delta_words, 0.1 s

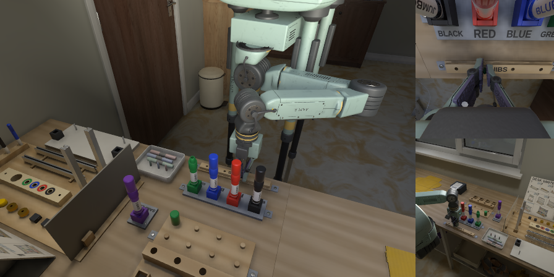R 101 573 549, 0 100 0, -92 0 38, 6. Base. Camera 1355, -1 62 79, 100 2 0

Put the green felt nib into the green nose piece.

R left 1 up 15 tipaway 0 close 5 B500500500
